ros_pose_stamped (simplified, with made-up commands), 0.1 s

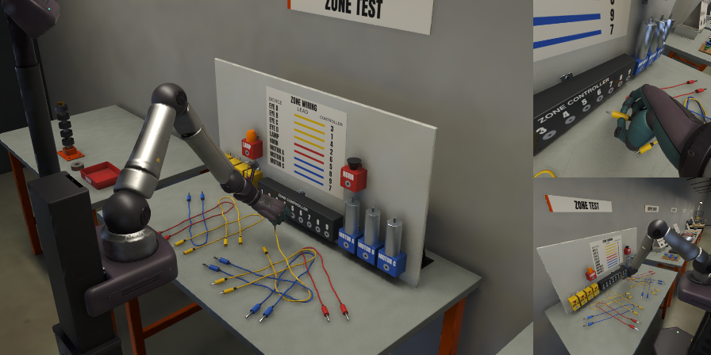R 628 67 92, 44 20 -87, 41 -91 1, 1, tips 17 35 106, 19 56 108, 6 45 62, -10 43 56, -22 42 51. Base. Camera -451 -1191 1077, 56 69 -45, 77 -64 -2
pose: {position: {x: 0.6279, y: 0.0675, z: 0.0919}, orientation: {x: -0.946, y: -0.204, z: -0.245, w: 0.050}}
gripper: {position: 0.0006}
thumb: {thumb_x: 0.0171, thumb_y: 0.0349, thumb_z: 0.1064}
index: {index_x: 0.0190, index_y: 0.0560, index_z: 0.1081}
middle: {middle_x: 0.0062, middle_y: 0.0450, middle_z: 0.0623}
ring: {ring_x: -0.0101, ring_y: 0.0434, ring_z: 0.0556}
little: {little_x: -0.0221, little_y: 0.0417, little_z: 0.0508}
base: {forward: 0.0000, left: 0.0000, turn_left: 0.000}

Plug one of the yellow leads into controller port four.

pose: {position: {x: 0.6469, y: 0.1080, z: 0.0894}, orientation: {x: -0.964, y: -0.080, z: -0.252, w: 0.020}}
gripper: {position: 0.0005}
thumb: {thumb_x: 0.0196, thumb_y: 0.0509, thumb_z: 0.0969}
index: {index_x: 0.0220, index_y: 0.0400, index_z: 0.0976}
middle: {middle_x: 0.0062, middle_y: 0.0448, middle_z: 0.0625}
ring: {ring_x: -0.0102, ring_y: 0.0431, ring_z: 0.0552}
little: {little_x: -0.0213, little_y: 0.0415, little_z: 0.0507}
base: {forward: -0.0001, left: 0.0003, turn_left: 0.000}
